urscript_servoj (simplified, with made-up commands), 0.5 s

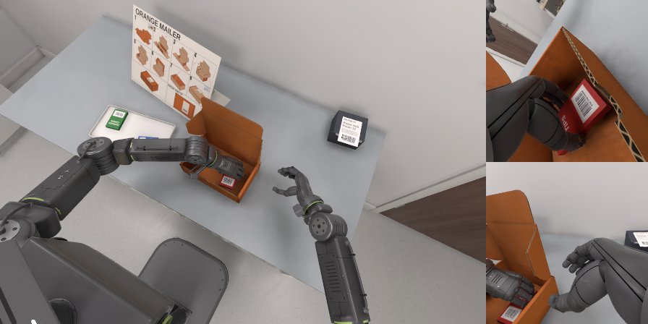R joints 63 74 -71 107 117 -28 19, 525 -212 172, -3 77 -64, 99 12 9, 44, tips 13 11 104, 18 67 106, 3 68 105, -10 68 102, -24 70 92. L joints 58 22 -72 91 64 -55 -25, 519 -43 21, 21 1 -98, -13 99 -1, 49, tips 12 -9 104, 18 -71 106, 4 -71 106, -10 -67 102, -23 -66 91. Torso joints 678. Base. Camera 265 -208 851, 35 16 -92, 47 -88 2
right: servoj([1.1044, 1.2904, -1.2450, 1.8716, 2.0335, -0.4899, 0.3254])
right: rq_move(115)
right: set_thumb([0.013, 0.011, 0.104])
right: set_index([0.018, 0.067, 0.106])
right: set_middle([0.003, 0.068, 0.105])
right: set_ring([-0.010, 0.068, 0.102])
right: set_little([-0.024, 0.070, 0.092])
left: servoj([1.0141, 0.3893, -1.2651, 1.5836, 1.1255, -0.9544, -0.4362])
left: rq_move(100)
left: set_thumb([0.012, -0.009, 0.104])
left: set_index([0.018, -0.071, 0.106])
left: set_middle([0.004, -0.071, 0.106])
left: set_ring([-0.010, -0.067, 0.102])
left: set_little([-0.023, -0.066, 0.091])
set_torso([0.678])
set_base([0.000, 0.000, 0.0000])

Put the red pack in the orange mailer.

right: servoj([1.1043, 1.2884, -1.2446, 1.8684, 2.0352, -0.4924, 0.3246])
right: rq_move(114)
right: set_ring([-0.011, 0.068, 0.102])
left: servoj([1.0031, 0.3872, -1.2692, 1.5755, 1.1165, -0.9412, -0.4428])
left: rq_move(83)
left: set_thumb([0.013, -0.006, 0.105])
left: set_index([0.018, -0.074, 0.106])
left: set_middle([0.004, -0.073, 0.106])
left: set_ring([-0.010, -0.070, 0.102])
left: set_little([-0.023, -0.069, 0.091])
